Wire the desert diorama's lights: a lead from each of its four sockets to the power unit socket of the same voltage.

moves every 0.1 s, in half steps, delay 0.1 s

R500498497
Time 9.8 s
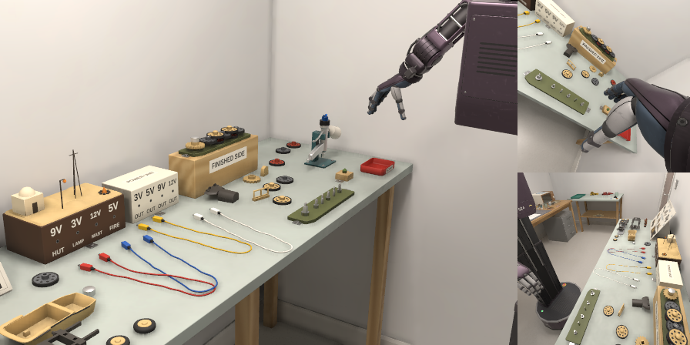C519 R589595664500600500422500563081t513490603i518589604m503590605r489590602l476588586e652503635

hold
R503498500503498500500
R508496503504492501500
R516492504507488502500
R524490505510482502500
R531490503513478502500
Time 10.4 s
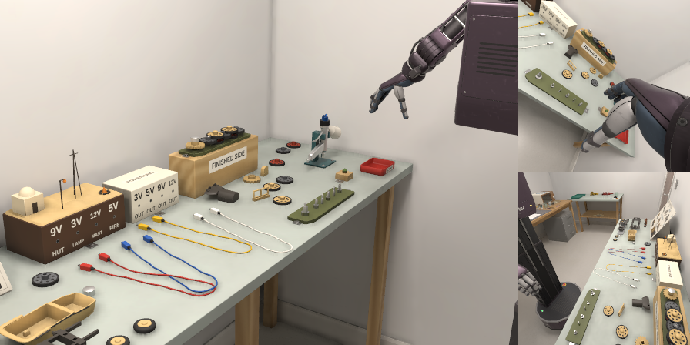C519 R592594665499600504418497557081t513490603i518589604m503590605r489590602l476588586e656504634

R537492500514472503500e545502486
R540496495516466502500
R543502486516460502500
R541510476517454500500
R540520464516448502500
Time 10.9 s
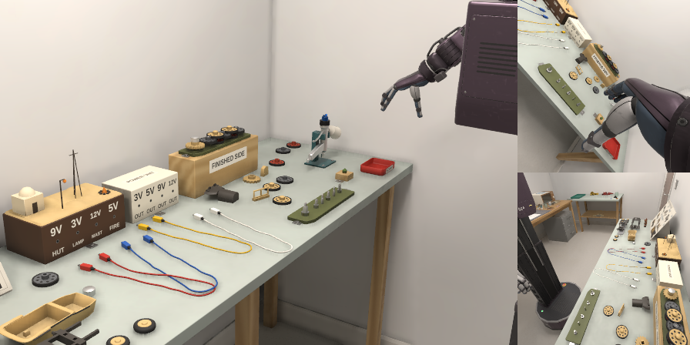C519 R602594664494599516405489529081t513490603i518589604m503590605r489590602l476588586e669507631

R537530450516442499500
R531540434514434500500e555550482
R522550420514428500500e550562485
R514558405514420500500e540570489
R507562395516414502500e527570493
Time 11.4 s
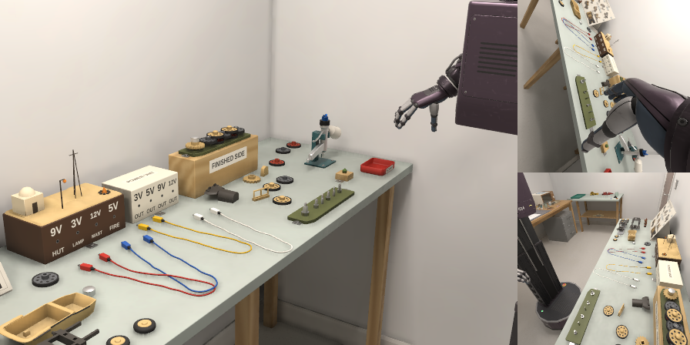C519 R609604648482596521405488472081t513490603i518589604m503590605r489590602l476588586e682519627

R501566390518408502500e511574500
R496568387520400503500
R494566388523394503500
R496562398525390500500e479576512
R498560412531388500500e463564519
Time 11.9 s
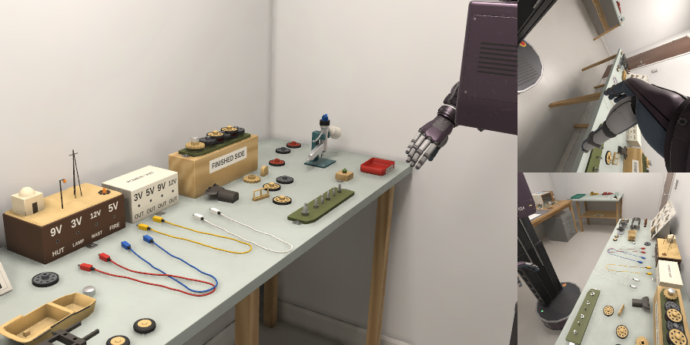C519 R608622619462591513467500406081t513490603i518589604m503590605r489590602l476588586e681537628

R499556434535386499500e449554525
R502550456540384498500e437536530
R503544480542386495500e430526532
R503534509547392494500e429512530
R500526531550398491500e432504527
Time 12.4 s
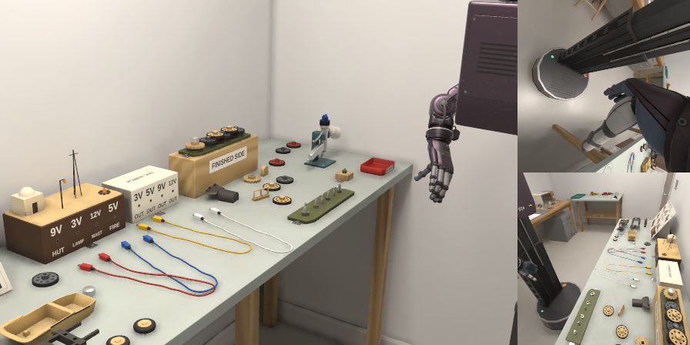C519 R608632612456589505549529417081t513490603i518589604m503590605r489590602l476588586e666546635

R495512552551406489500e432494525
R489500566552414488500e437486522
R483488575552424488500e440478519
R479480576552434488500e446474516
R478472575550442488500e452470514
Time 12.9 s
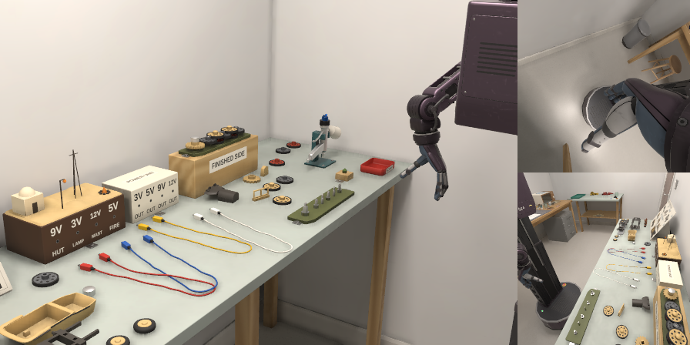C519 R606632629458590513589543486081t513490603i518589604m503590605r489590602l476588586e651542640

R478468569544450488500e463470511
R478466561538460491500e469470508
R481468549531468492500e474474505
R485472537524478493500e483484503
R490480524517486495500e487490501
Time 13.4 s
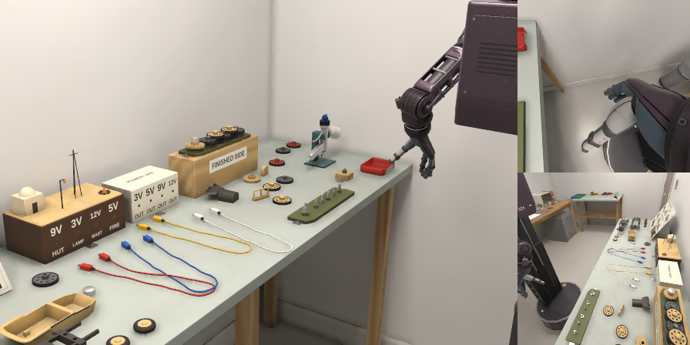C519 R601623644459587527590533530081t513490603i518589604m503590605r489590602l476588586e644536642

R494490511510492499500e492496500
hold
hold
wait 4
R500498494
hold
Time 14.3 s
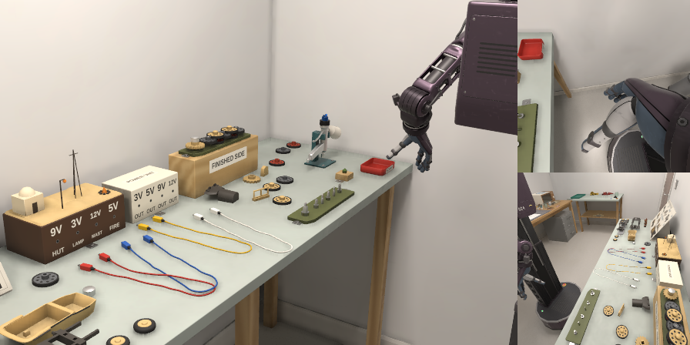C519 R600623645458586528589532533081t513490603i518589604m503590605r489590602l476588586e643535642

hold
hold
B501501502
B506503508
B513506519
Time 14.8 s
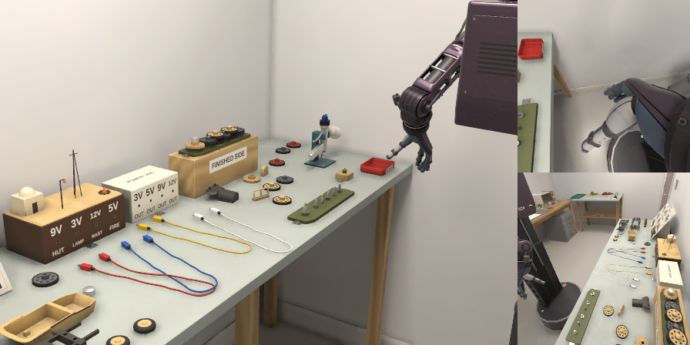C519 R599622645458586528588532534081t513490603i518589604m503590605r489590602l476588586e641535642

B522510530
B529514541
B536518550
B541521559
B546524566
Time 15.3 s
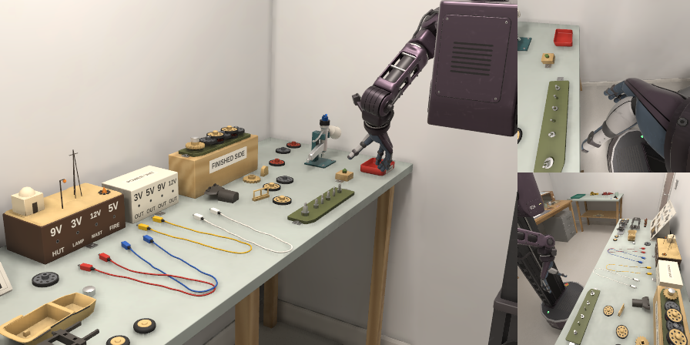C519 R558623642454586520581532549081t513490603i518589604m503590605r489590602l476588586e606535646

B550527573
B554529579
B557530583
B559531585
B559532585
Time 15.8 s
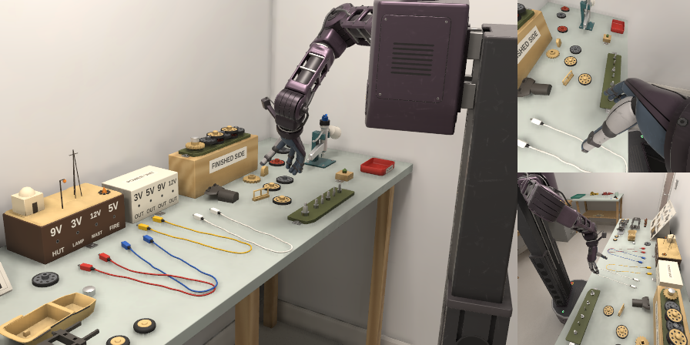C519 R501623625450586508566532568081t513490603i518589604m503590605r489590602l476588586e541535640

B558532584
B557531583
B554529579
B550527573
B545524565
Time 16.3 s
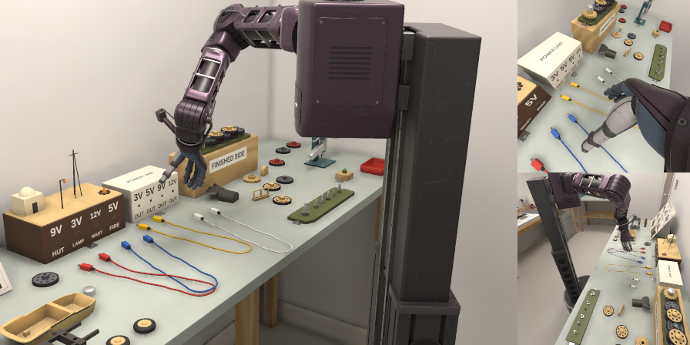C519 R445623589450587494544532584081t513490603i518589604m503590605r489590602l476588586e479535615

B541521559
B535517550
B528514540
B521510529
B514506519
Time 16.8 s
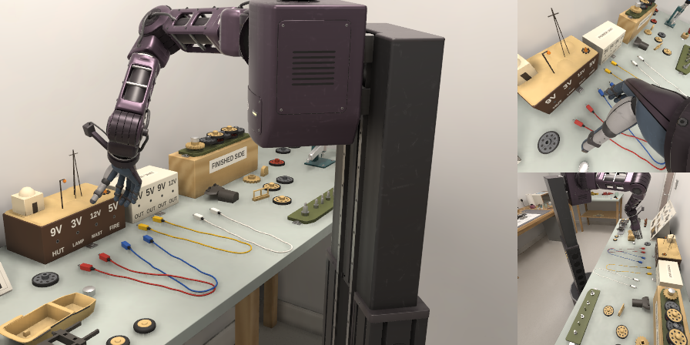C519 R418623561452587485530532590081t513490603i518589604m503590605r489590602l476588586e448535593

B506502508
hold
hold
hold
hold
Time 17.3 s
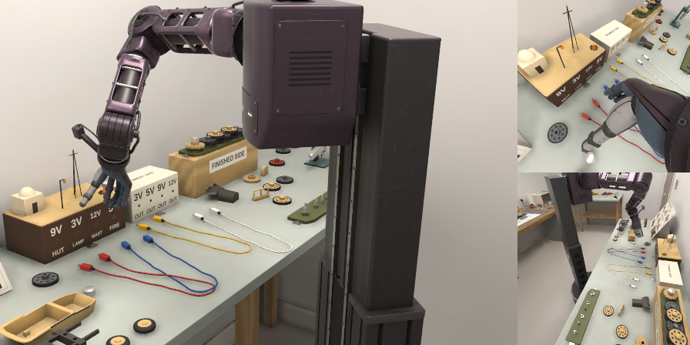C519 R416623559452586484528532590081t513490603i518589604m503590605r489590602l476588586e445535591

hold
hold
hold
hold
Rm500499500
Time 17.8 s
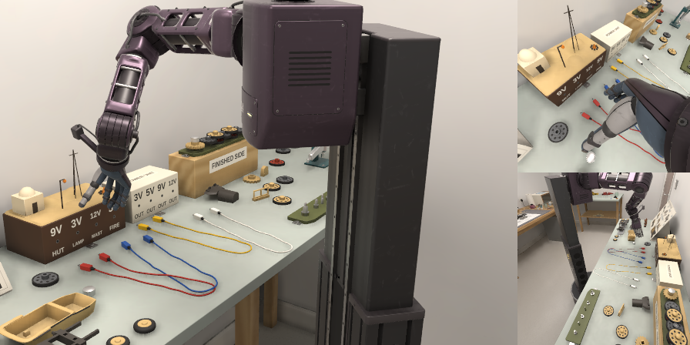C519 R416623559452586485528532590081t513490603i518589604m503590605r489590602l476588586e445535591

Ri498500500m500487500r500493501l500499501
Ri497500500m500460488r500468497l501483506
Ri496500500m501453471r501447476l505456499
Ri497500500m502464460r502454458l506447476
Rm502484469r501476461l504464460
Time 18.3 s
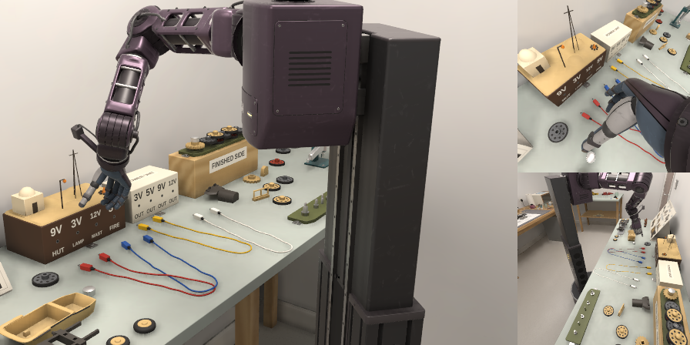C519 R416623559452586485528532590063t513490603i514589604m504541579r491538581l481545585e445535591

Ri499500500l501488466
Rm500499495r500500491l500500484
Rr501500496l501500498
R500508497503500500500t500508501i499492500m500500499r501500497l501500498
R500522494506502497500t500512496i500488496
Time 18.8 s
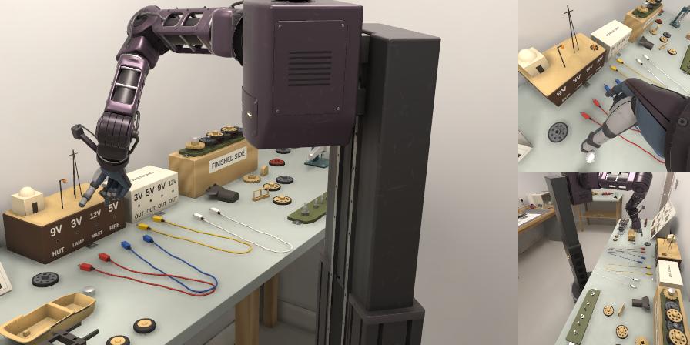C519 R416623559452586485528532591058t513491604i513587604m505537563r492533557l482532552e444535590

R499548493516506493500t500512494i500488493
R496580490523510489500t500512488i500488487
R493602490528514486500t500511489i500490490
R494610489533514485500t501512492i501490494
R496596490528512486500t501510497i502490499
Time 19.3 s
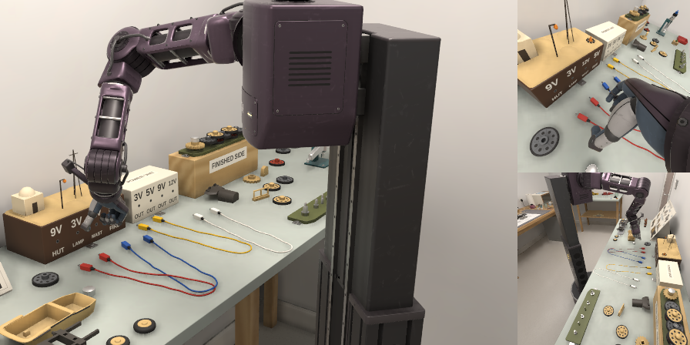C519 R415645558461592509539508592025t514513591i513565591m505537562r492533556l483533550e435550572

R499568490520508492500t501512499i501489500
R500538494511506494500t500503499i500498499r500500499
R503516497t500510497i501491496m500500498r500500498l500500498
Rt500503500i500497500m499500500r499500500l499500500
Rt500502499i501492498m500500499r499501499l500500499
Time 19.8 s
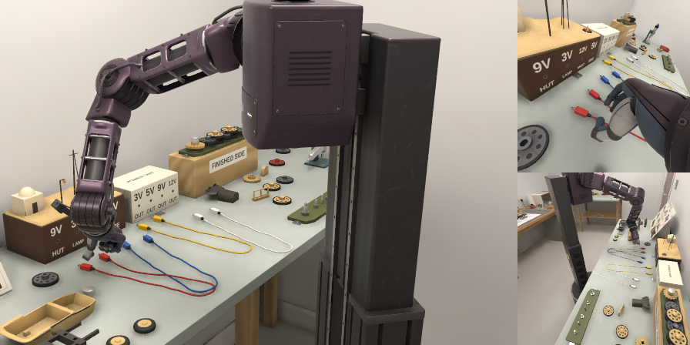C519 R415653557465592517542500591009t514524589i515554590m505537561r492533555l482533549e434559562

Rt502511496i503485494m500500498r500501498l500501499
Rt501500500i500500501m500500501r500500501l501500501
Rt501508498i500495499m500500499r500500499l501500500
Rt500495503i497510505m500500502r500500502l500500501
Ri498506502r500500501
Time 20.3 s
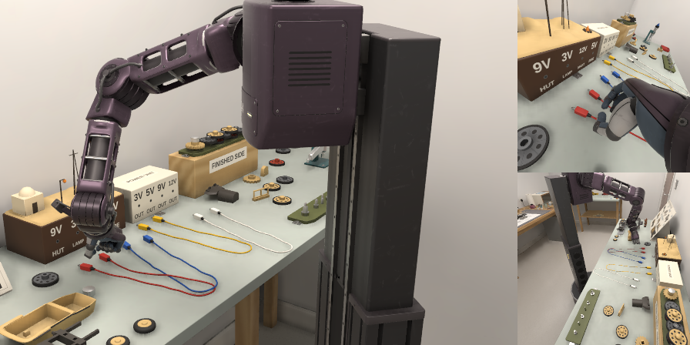C519 R415652557465592516542500591000t515530588i516548589m505536561r492534554l482533549e434559562

Rt499494502l500500501
hold
R500506503
R494516508501502501500
R490532515501506501500
